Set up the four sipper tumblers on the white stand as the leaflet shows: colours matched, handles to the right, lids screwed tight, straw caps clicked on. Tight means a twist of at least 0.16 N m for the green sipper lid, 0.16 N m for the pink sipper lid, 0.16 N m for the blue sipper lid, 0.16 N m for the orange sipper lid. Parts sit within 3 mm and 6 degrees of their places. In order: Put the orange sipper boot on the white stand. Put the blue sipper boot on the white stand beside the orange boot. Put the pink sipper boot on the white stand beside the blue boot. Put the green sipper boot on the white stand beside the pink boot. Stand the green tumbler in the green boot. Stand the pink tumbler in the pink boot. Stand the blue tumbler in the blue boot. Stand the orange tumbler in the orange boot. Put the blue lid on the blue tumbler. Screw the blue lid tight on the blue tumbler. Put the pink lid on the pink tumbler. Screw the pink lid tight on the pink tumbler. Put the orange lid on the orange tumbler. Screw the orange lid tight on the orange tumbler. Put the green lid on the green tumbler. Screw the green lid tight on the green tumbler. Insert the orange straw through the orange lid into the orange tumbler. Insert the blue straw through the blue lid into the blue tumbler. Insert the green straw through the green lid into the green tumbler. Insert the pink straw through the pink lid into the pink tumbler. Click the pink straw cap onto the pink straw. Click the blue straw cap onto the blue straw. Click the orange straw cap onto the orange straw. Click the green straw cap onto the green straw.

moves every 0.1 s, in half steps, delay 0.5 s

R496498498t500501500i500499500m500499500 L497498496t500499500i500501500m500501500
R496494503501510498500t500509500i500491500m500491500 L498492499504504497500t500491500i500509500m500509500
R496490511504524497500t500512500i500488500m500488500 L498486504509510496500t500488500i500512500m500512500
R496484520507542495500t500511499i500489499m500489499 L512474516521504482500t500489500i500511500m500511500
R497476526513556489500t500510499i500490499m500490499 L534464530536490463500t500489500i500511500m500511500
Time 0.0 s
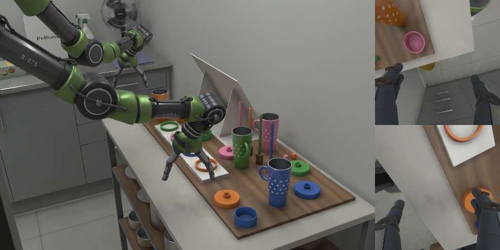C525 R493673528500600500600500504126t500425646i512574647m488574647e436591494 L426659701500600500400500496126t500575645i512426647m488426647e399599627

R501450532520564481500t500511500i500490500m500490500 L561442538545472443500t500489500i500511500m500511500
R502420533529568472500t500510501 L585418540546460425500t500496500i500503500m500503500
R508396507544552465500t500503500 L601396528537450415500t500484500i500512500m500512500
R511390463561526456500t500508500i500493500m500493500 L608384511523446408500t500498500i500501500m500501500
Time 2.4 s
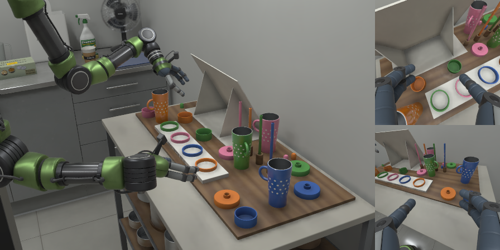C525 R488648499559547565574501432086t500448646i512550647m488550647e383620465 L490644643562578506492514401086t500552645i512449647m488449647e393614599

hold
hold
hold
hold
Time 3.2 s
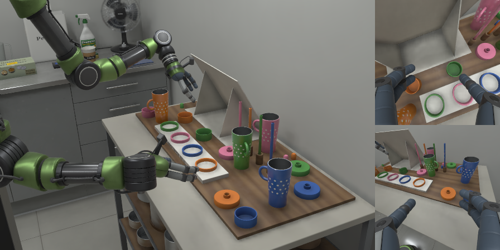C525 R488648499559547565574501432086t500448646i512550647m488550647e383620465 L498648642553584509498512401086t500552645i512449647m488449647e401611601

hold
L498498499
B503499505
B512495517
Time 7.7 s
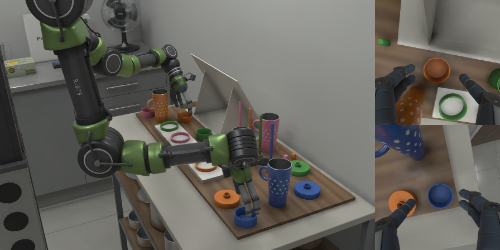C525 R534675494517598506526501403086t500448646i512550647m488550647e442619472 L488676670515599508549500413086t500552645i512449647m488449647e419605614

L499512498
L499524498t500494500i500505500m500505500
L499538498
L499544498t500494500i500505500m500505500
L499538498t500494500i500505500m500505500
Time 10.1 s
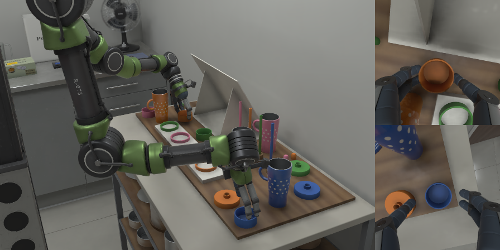C525 R534676493517599504525500403086t500448646i512550647m488550647e442619472 L488683669515599508549500413057t500536645i512461647m488462647e420603615

L526484339503488479500
L527490341498484481500
L528494342494480487500
L528496342490476490500
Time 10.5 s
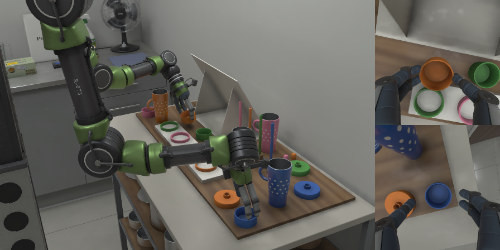C525 R534676493517599504525500403086t500448646i512550647m488550647e442619472 L492675650521597514551501414057t500536645i512462647m488462647e411613598

L528498342486472499500
L528500342484470506500
L530502341485466513500
L531504342486464517500
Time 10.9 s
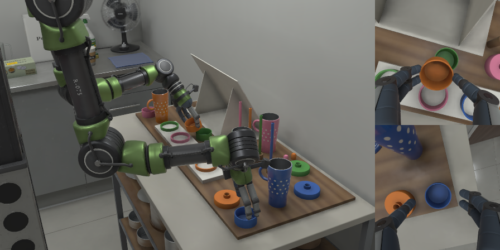C525 R534676493517599504525500403086t500448646i512550647m488550647e442619472 L497673623531593518557497418057t500536645i512462647m488462647e399619581

L530504348488466520500
L527506359492468519500
L519506388494476515500
L512504420498482510500
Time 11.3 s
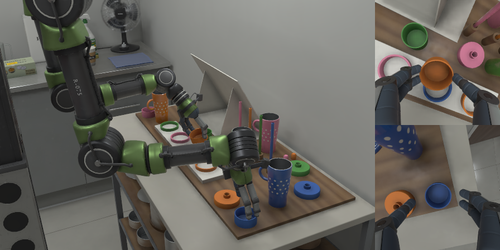C525 R534676493517599504525500403086t500448646i512550647m488550647e442619472 L502673597527595516570492429057t500536645i512462647m488462647e392620575

L504502455
L501500479
hold
hold
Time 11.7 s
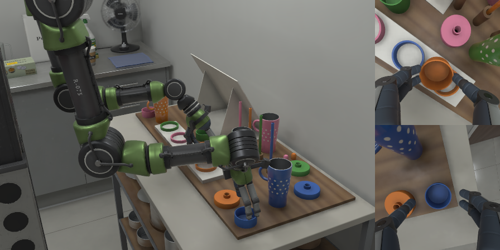C525 R534676493517599504525500403086t500448646i512550647m488550647e442619472 L507674573513598515583498444057t500536645i512462647m488462647e397619573

hold
hold
hold
L497498503
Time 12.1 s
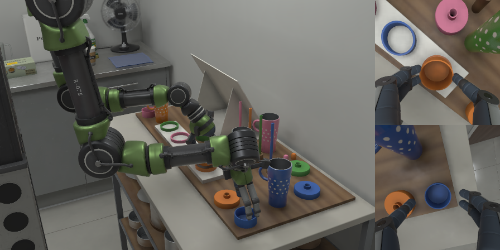C525 R534676493517599505525500403086t500448646i512550647m488550647e442619472 L508675565509598515586500449057t500536645i512462647m488462647e401619572

hold
hold
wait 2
L498498501497500503500
L498498501494500505500
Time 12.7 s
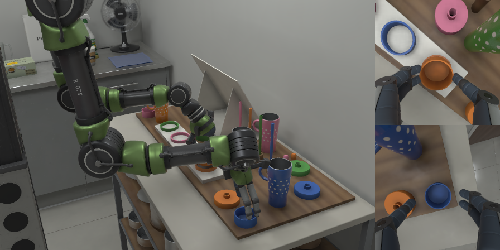C525 R534676493517599505525500403086t500448646i512550647m488550647e442619472 L508675565509598515586500449057t500536645i512462647m488462647e401619572

L498498501491500508500
L498498501488500510500
L498498501486500509500
L498498501488500507500
L500504500
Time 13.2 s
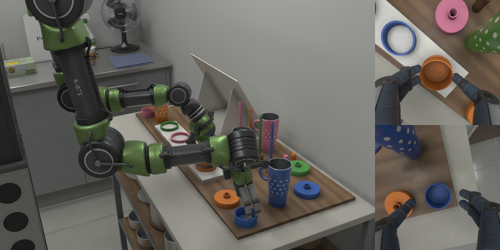C525 R534676493517599504525500403086t500448646i512550647m488550647e442619472 L508675565508599514586500449057t500536645i512462647m488462647e402619572

L498512501
L497520500
L497524500
L497524500
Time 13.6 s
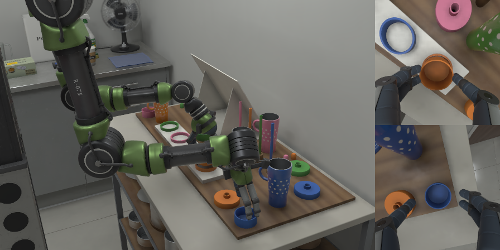C525 R534676493517599504525500403086t500448646i512550647m488550647e442619472 L508675565503600508586501449057t500536645i512462647m488462647e404618572

L498518501
L498512501
hold
L497500500
